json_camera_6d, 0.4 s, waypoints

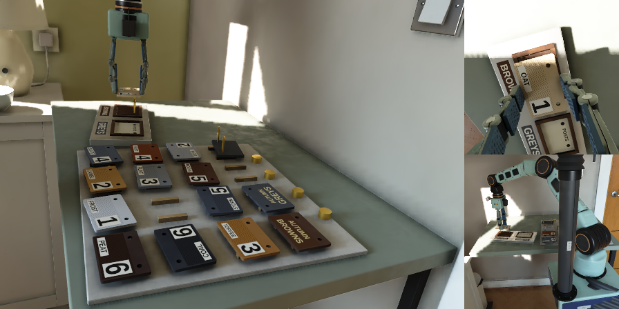R -270 -181 999, -10 93 37, 97 0 26, 55. Base. Camera 319, 11 -92 -37
{"arm": {"position": [-0.270, -0.181, 0.999], "rotation": [-0.236, -0.379, 0.895, 0.966, 0.004, 0.257], "gripper": 0.055}, "base": [0.000, 0.000, 0.000]}

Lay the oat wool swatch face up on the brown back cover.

{"arm": {"position": [-0.270, -0.178, 1.000], "rotation": [-0.233, -0.382, 0.894, 0.967, 0.005, 0.254], "gripper": 0.049}, "base": [0.000, 0.000, 0.000]}
